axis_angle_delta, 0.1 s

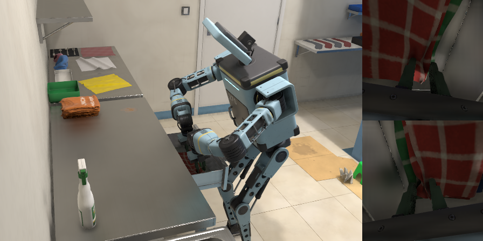R 333 -70 769, -19 -1 -98, 98 1 -19, 25. L 340 114 767, -19 0 -98, -98 0 19, 25. Base. Camera 975 1583 1887, -29 -84 -46, -95 31 3

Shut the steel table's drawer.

right position: -0.3 0.1 0.2; rotation: 0.20 0.98 -0.03 0.6; gripper: 4.6
left position: -0.3 0.0 0.2; rotation: 0.38 0.92 -0.04 0.6; gripper: 4.6
base: 0.0 0.0 0.0
